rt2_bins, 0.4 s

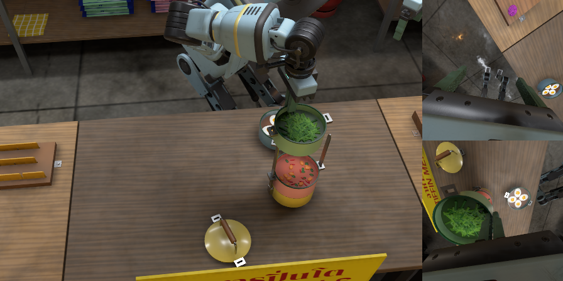R 459 -395 306, -1 0 -100, -87 50 1, 4. L 506 130 272, 0 0 -100, 0 -100 0, 110. Camera 835 -1084 1151, -42 45 -79, 73 68 0

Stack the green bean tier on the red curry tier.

0 137 138 127 128 128 122 254 128 128 128 128 128 128 0
